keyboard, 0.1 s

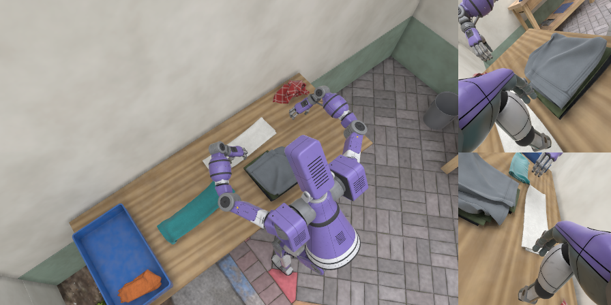R 343 1833 1111, -4 99 9, -94 -1 -34, 69, tips 15 5 124, 21 89 125, 4 89 125, -13 89 122. L -37 1831 822, -1 100 0, -94 -1 -34, 69, tips 15 -5 125, 21 -89 125, 4 -89 125, -13 -89 122. Base. Camera 1983, -4 90 43, 100 5 0

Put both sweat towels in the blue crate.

B 2 10 0.9
